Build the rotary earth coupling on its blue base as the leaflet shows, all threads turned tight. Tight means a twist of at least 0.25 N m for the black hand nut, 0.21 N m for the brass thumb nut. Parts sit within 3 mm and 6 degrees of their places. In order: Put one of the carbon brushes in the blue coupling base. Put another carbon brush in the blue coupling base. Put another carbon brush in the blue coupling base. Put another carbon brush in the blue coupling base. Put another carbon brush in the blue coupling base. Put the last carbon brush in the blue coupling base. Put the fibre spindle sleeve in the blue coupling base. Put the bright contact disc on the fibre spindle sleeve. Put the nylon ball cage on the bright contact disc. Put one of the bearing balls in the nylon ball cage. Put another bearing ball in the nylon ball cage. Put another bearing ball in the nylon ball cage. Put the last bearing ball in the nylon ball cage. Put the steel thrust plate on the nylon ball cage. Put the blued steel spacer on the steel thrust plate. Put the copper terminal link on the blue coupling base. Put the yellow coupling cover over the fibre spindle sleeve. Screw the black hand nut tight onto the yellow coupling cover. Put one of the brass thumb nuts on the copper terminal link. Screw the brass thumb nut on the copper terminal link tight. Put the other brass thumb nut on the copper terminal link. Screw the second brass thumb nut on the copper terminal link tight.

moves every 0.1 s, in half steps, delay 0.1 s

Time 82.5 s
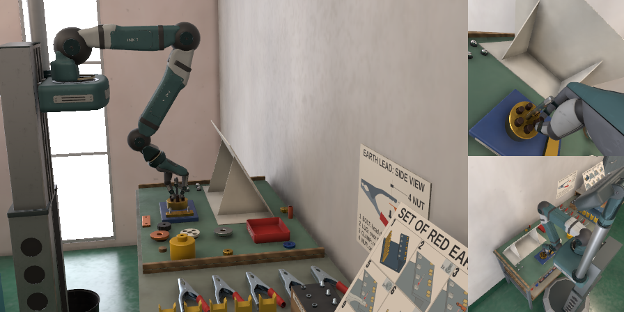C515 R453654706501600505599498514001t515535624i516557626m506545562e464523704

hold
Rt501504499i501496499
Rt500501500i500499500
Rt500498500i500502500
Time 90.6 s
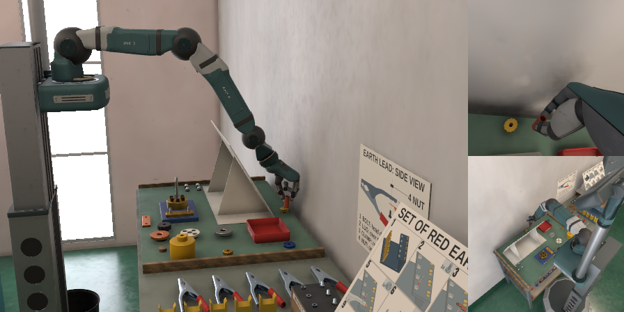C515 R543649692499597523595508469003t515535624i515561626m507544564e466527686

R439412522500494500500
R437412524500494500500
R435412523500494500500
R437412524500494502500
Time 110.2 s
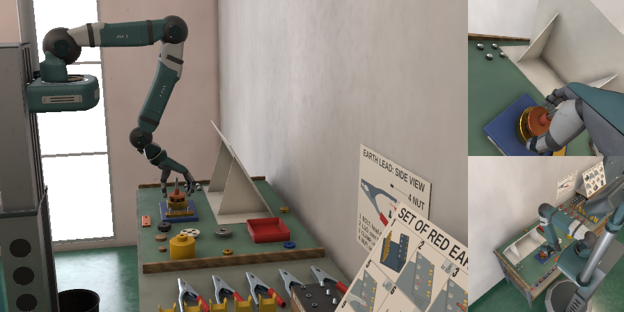C515 R452652712500600500596500528066t515506625i524587626m506587626e454516708

R501408486498504500500t500499500i500502500m500502500
R512444451496512499500
R522488417494520499500
R529522398492524498500
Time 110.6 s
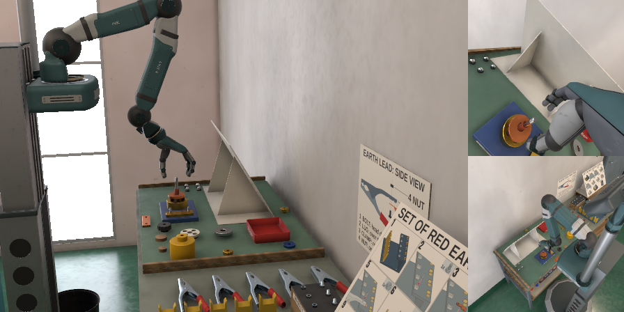C515 R453635708501600499597500524068t515506625i524588626m506588626e450498703

R530536394492524498500
R527542397490522498500
R527544397490522500500
R527546397492520500500
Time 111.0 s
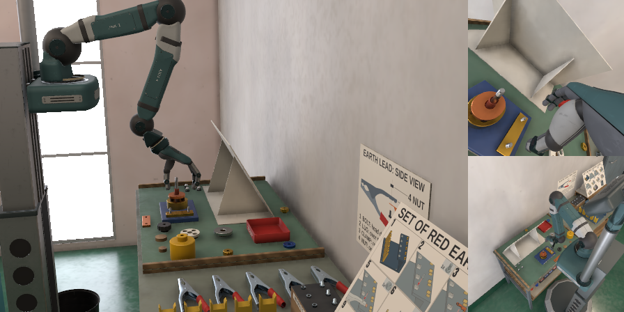C515 R458641687501600493600499508068t515505625i524589626m506589626e455504684

R527548397492520500500
R524548401492516500500
R523546407492514500500
R519538422494512501500
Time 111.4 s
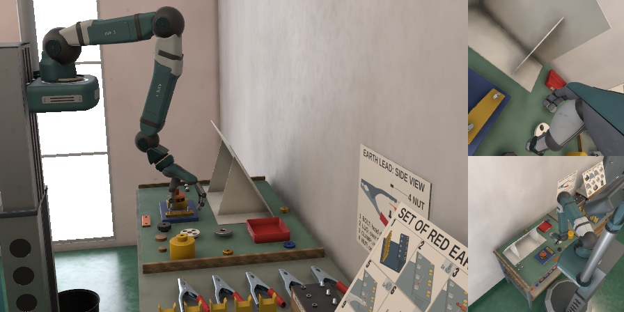C515 R464651666499599488600500494068t515505625i524589626m506589626e454512666

R515530438494510501500
R509518463
hold
hold
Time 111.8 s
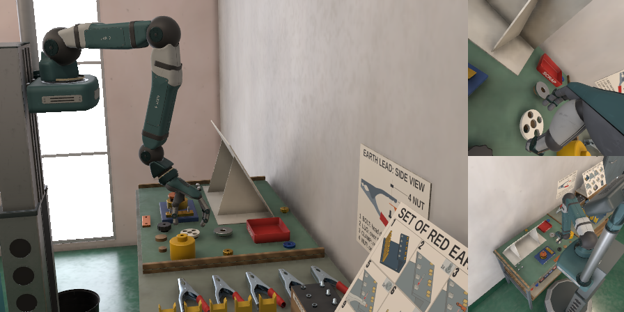C515 R467658654498599484599500487068t515505625i524589626m506589626e453518657

hold
R498516500
R498532500
R498538500
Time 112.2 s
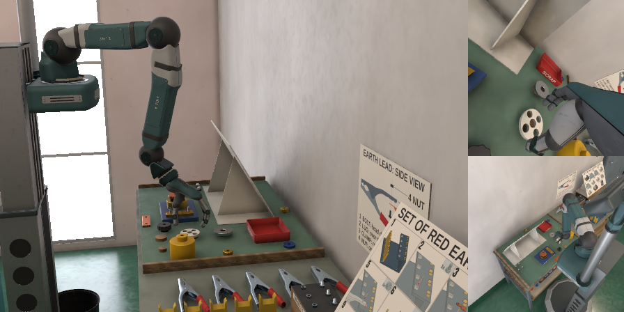C515 R467659653498599484599500487068t515505625i524589626m506589626e453519657

R500530500
R500516500
hold
hold
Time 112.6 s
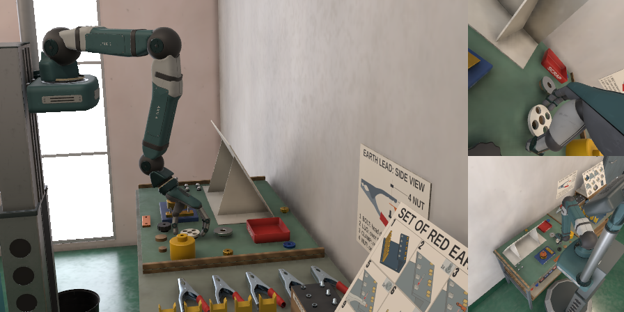C515 R466665653498599484599500487068t515505625i524589626m506589626e453526656

R500500500t500504500i500497500m500495500
hold
Ri500497500m500495500
Rt500503500i500497500m500495500
Rt500503500i500496500m500495500
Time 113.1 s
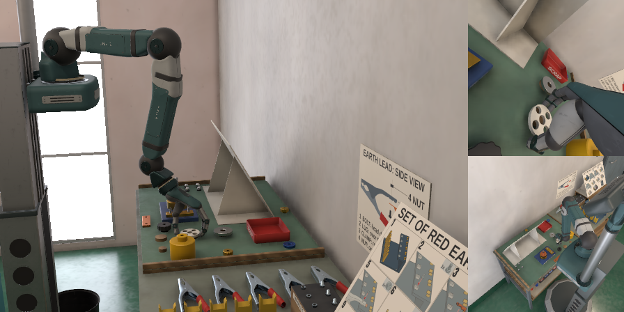C515 R466665653498599484599500487061t515509625i524586626m506584626e453526656

Rm500495500
Rt500499500i500496500m500498500
Ri500496500m500500499
Ri500496500
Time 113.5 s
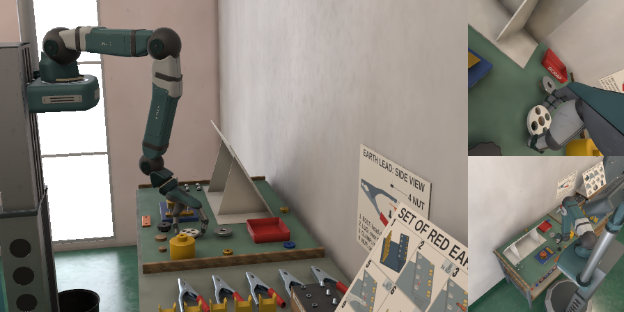C515 R466665653498599484599500487056t515509625i524581626m506580626e453526656

Rt500499500i500495500
Rt500502500i500499500m500498500
Rt500510499i500497499m500495499
Rt501516499i499495499m500493499
Rt501517499i499493499m500493499
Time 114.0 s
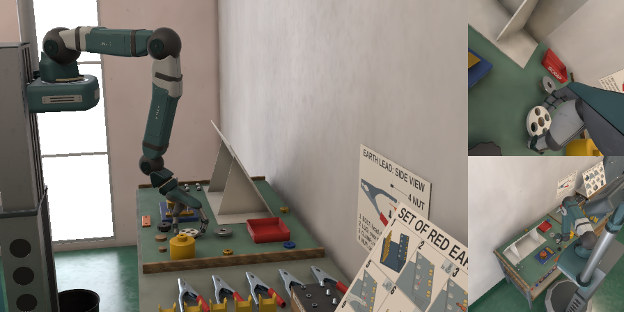C515 R466665653498599484599500487055t515509625i524579626m506579625e453526656

Rt501517499i499490499m500491499
Rt501516498
Rm500491498
hold
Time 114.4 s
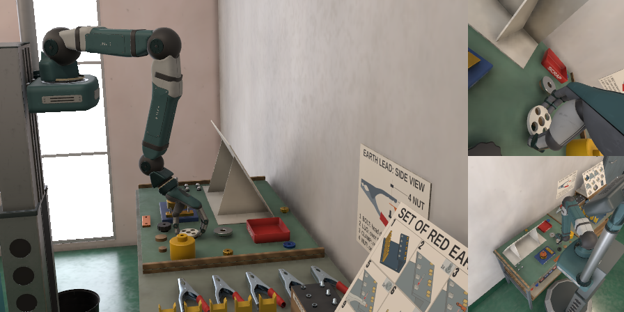C515 R466665653498599484599500487052t515511625i524578625m506578625e453526656

hold
R501478504
R501454515500496500500
R503440540500488500500
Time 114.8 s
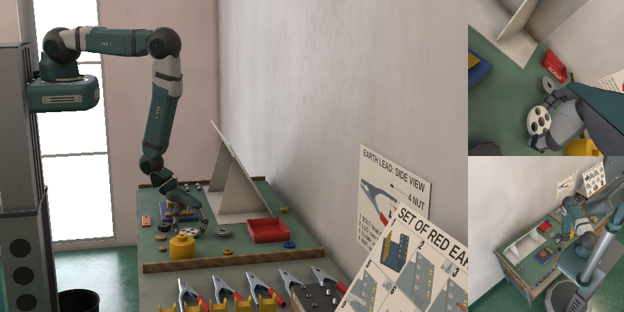C515 R467664653498599484599500487052t515510624i524578625m506578625e453524657

R505440565500482500500
R504444583500476500500
R502450593500474500500
R497454596500472500500
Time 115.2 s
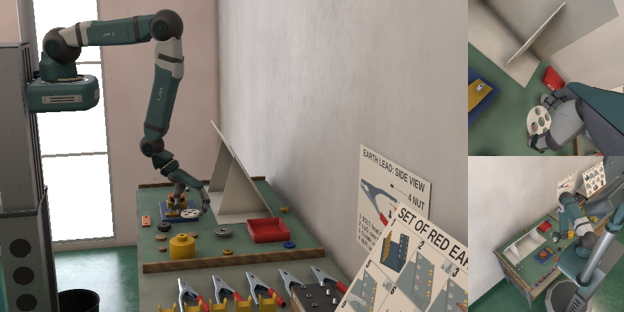C515 R467651665500599484600500499052t515510624i524578625m506578625e454512666

R489454596500472500500
R478454598502472500500
R469456595502472500500
R459460593500472500500
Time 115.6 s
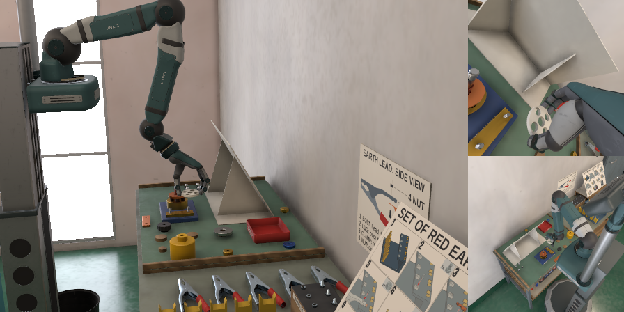C515 R466641684504599484598499520052t515510624i524578625m506578625e454502683

R454462590500470500500
R452468587500470500500
R453476581501472502500
R465498561501480502500
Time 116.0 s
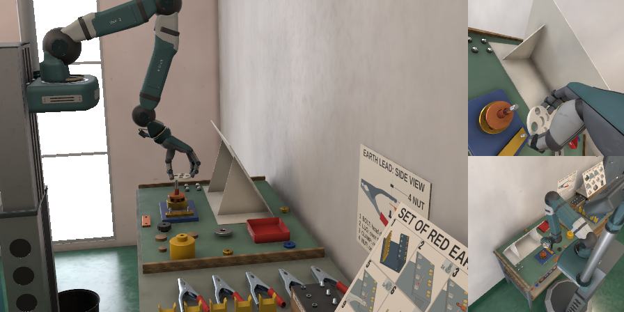C515 R457633702507599485592499540052t515510624i524578625m506578625e450495700

R478516540502486500500
R489516520
hold
R499500504
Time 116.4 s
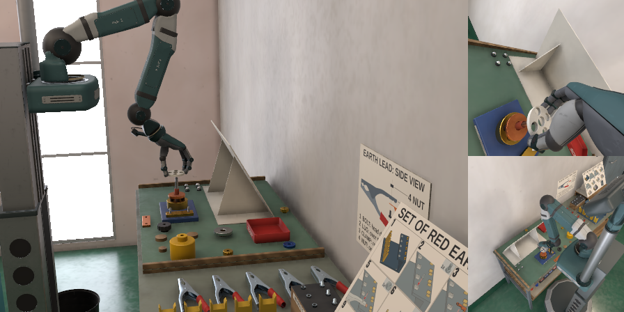C515 R452634711508599486587500550052t515510624i524578625m506578625e449497709

R500500502
R500502502
R500512500
R501522502500498500500
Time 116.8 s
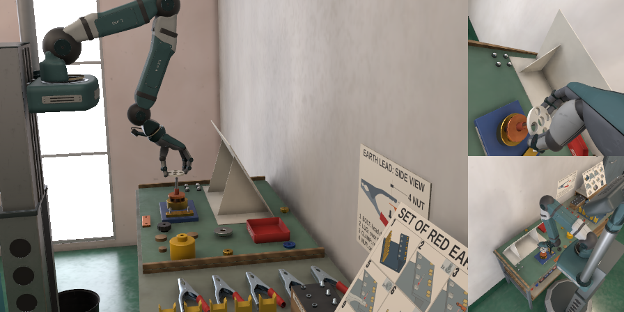C515 R452635712508599486587500550052t515510624i524578625m506578625e449497709

R501536502
R502544500
R500542500
R498534500
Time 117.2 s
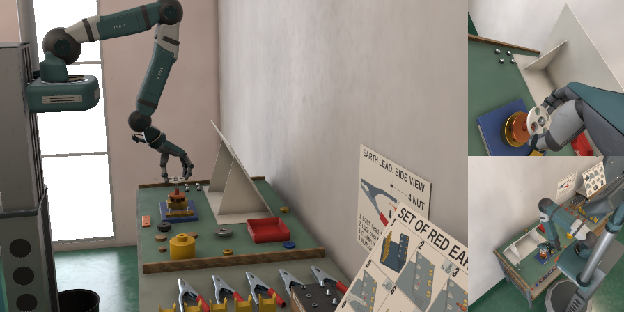C515 R452641712508599486586500550052t515510624i524578625m506578625e451505710

R500522500
R500514500
R500510500
R498510500
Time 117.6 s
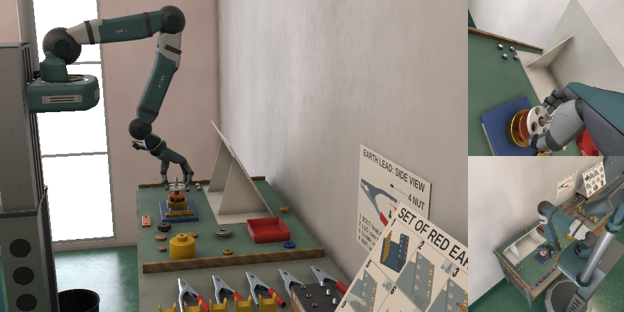C515 R452647712508599486586500550052t515510624i524578625m506578625e452511711

hold
R500502500
hold
hold
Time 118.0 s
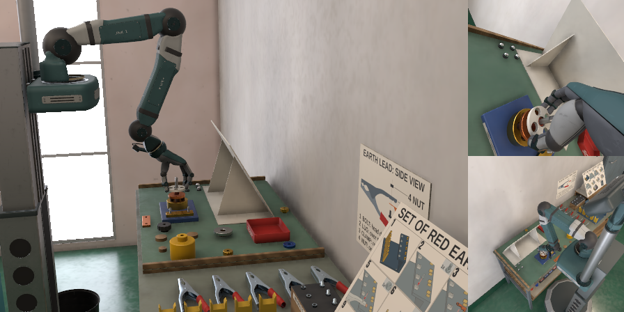C515 R452648712508599486586500550052t515510624i524578625m506578625e452512711

hold
R500514500t503518498i499492499
R500528500502502500500
R500524498505510503500
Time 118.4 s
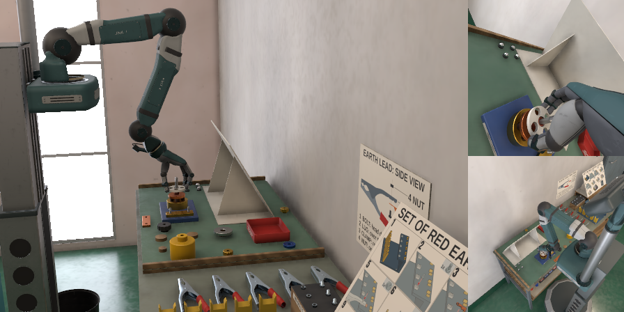C515 R452649712508599486586500550052t515510624i524578625m506578625e452513711

R501508496513520507500
R501500496517528508500
R501498496518530509500
R501500496521532507500
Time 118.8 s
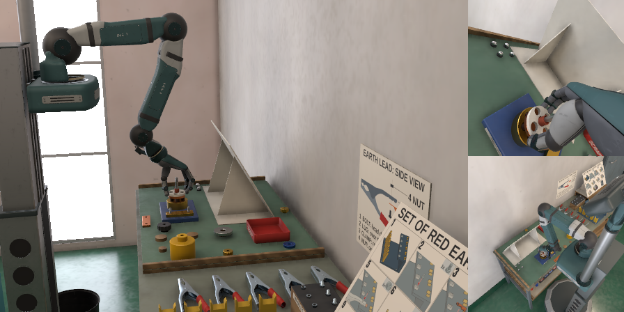C515 R452652712503600493592500539052t516510624i524578626m506578625e453516710

R501500496521532505500
R499500496521532505500
R499500498521532505500
R499502498522532503500
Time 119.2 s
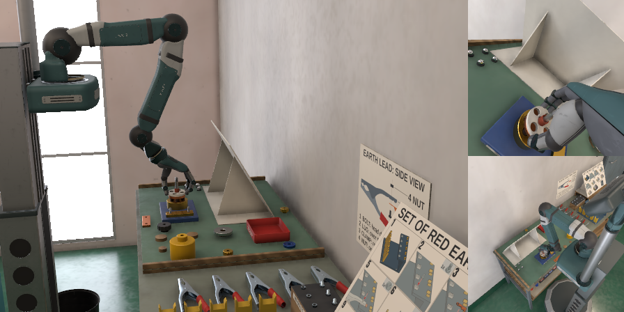C515 R452652712499600508599500517052t515511624i524578626m506578625e454517707

R497502495522530501500
R497502495523530499500
R497502497523530499500
R497502497521526499500
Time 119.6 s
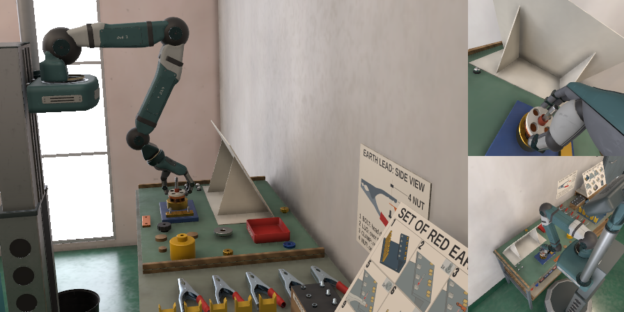C515 R452652712501597523600500495052t515511624i524578626m506578625e455520705

R499502498517520498500
R498502500511512498500
hold
hold
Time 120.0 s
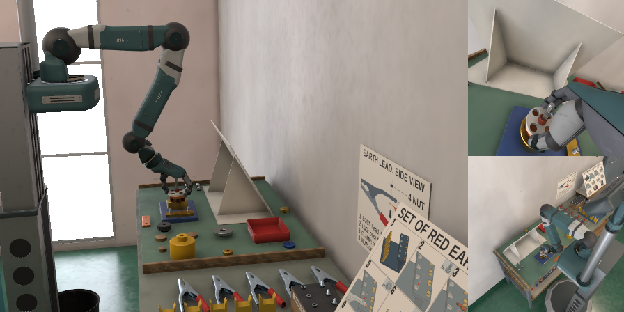C515 R452652711506594534598500480052t515511624i524578626m506578625e455523704

hold
Rt502512499i499493499m500493499
Rt501504500i500498500m500498500
Rt500499500i500501500m500501500
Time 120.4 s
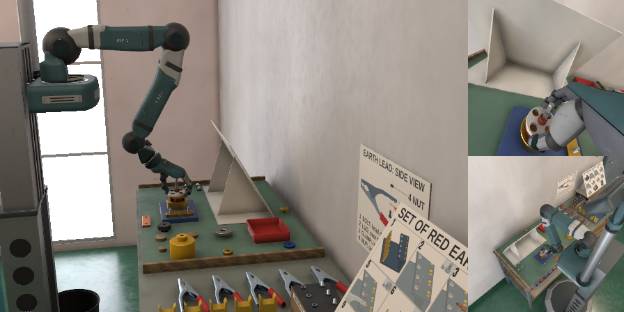C515 R452652711507594534598500480053t515511624i524578626m506579625e455523704

Rt500497500i500503500m500503500
Rt500495500i500505500m500505500
Rt501494500i500508500m500507500
Rt501498500i500506500
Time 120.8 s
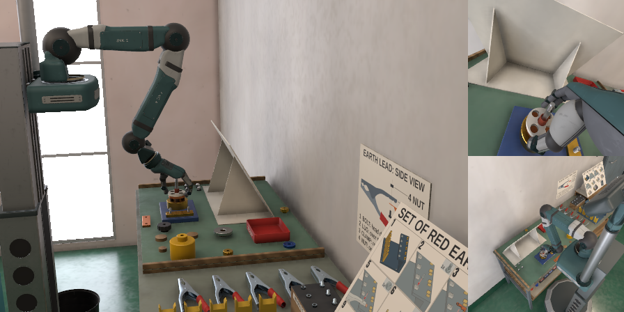C515 R452652712507594534598500480061t514507624i524583626m506583625e455524705

Rm500503500
Rt500502500
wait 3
R500494500
R500468500
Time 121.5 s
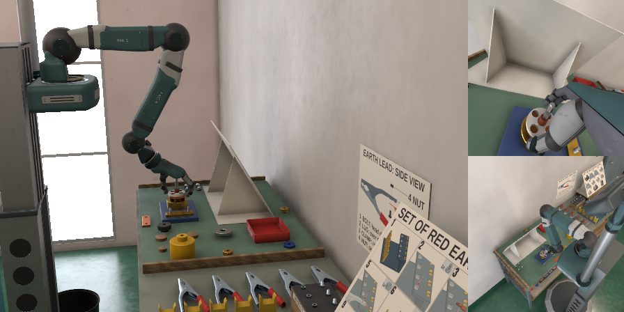C515 R452652712507594534598500480065t515507624i524587626m506587625e455524705

R500440500
R498426500
R498430500
R500456500
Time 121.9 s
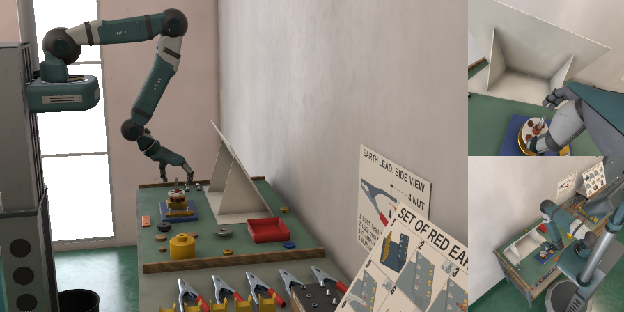C515 R452640712507594534598500480065t515507624i524587626m506587625e454513704

R500484500
hold
hold
Rt500499500i499501500m500499500
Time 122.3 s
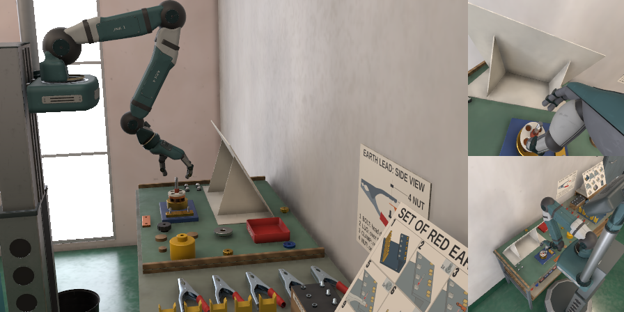C515 R452636712507594534598500480065t515507624i524587626m506587625e453506704

Rt500496501i498505501m499488498
Rt500489500i495512500m499467481
Rt500484499i494515498m499461463
Rt500486498i493512497m501471458
Rm501488472
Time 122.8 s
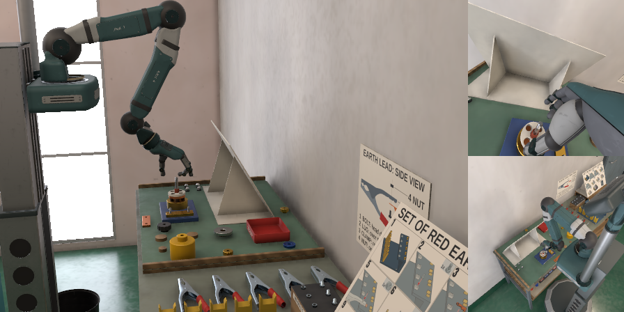C515 R452636712507594534598500480066t515496625i520599626m505555606e453507704

hold
Rm500499494
Rm500500495
hold
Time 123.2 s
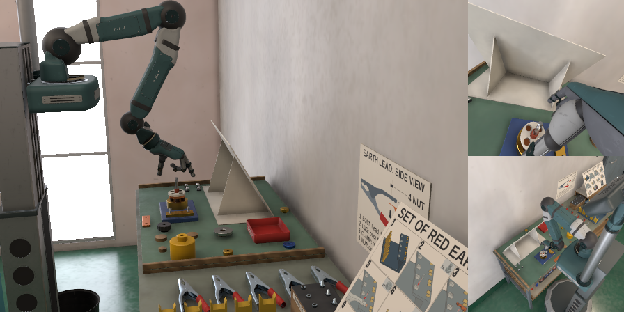C515 R452636712507594534598500480071t515488623i515605624m506543578e453507704

hold
R501500504500498500500t500502501i500498501
R502504527496488499500t500517502i500482502
R504508550494476499500
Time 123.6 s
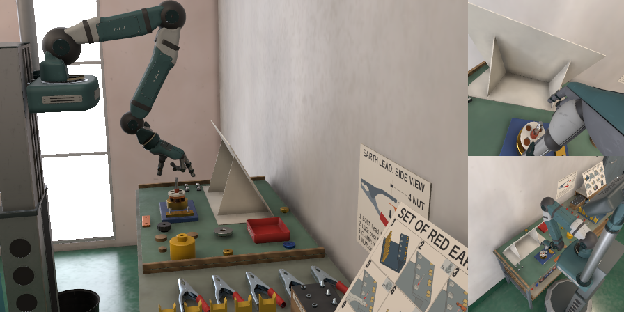C515 R452636712507594534598500480071t515488623i515605624m506543574e453506704

R506512567492470500500t500513500
R505514573490468500500t500508499i500491499
R506516578490466500500t500510500i500489500
R505518580490466498500t500513500i500488500
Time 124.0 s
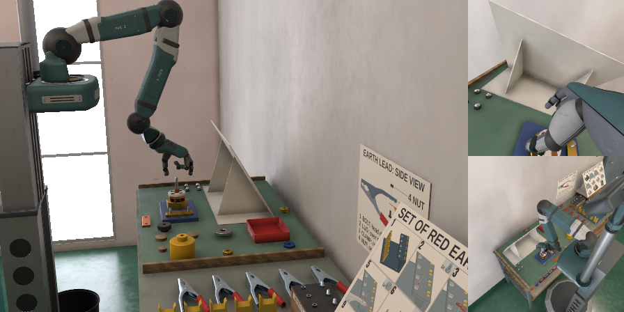C515 R453639724501596530600499500044t515506625i515586625m506543574e449506715

R504520583490466498500t500512500i500488500
R504522585490466498500t500509500i500489500
R503526589490466498500t500509500i500494500
R503530589488466497500t500499500i500498500
